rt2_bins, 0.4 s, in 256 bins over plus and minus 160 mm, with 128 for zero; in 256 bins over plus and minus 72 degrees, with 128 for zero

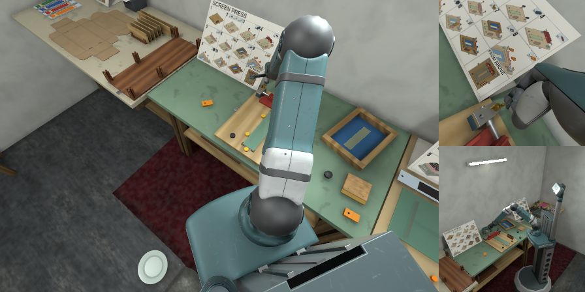R 638 -329 72, 15 -8 -99, 84 -51 17, 0, tips 21 44 80, 17 50 125, 6 43 75. Base. Camera 3 149 766, 47 -18 -87, -35 -94 0

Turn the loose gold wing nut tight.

0 121 132 125 128 128 128 255 128 128 128 128 126 127 128 128 128 128 128 128
